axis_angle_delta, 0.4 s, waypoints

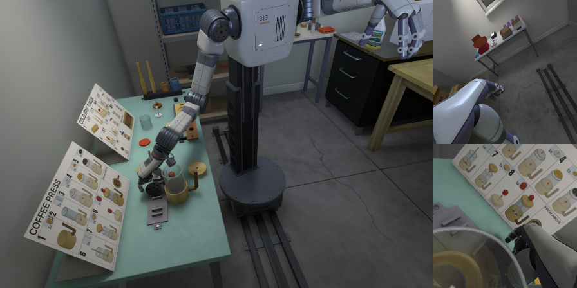R 269 -640 36, -1 0 -100, -5 -100 0, 52, tips 15 1 124, 15 92 125, 6 44 74, -10 40 66, -22 39 59. L 610 -13 544, 0 0 -100, -100 0 0, 96, tips 15 12 123, 21 -106 124, 4 -106 125, -13 -107 122, -28 -104 102. Base. Camera 1015 -647 776, -72 29 -63, 43 90 -8

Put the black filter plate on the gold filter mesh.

right position: 0.0 0.0 -0.9; rotation: 0.51 0.10 0.85 0.4; gripper: 5.1; thumb: 0.1 0.0 0.0; index: 0.1 -0.1 0.0; middle: 0.0 0.0 0.0; ring: 0.0 0.0 0.0; little: 0.1 0.0 0.0
left position: 0.0 0.0 0.0
base: 0.0 0.0 0.0
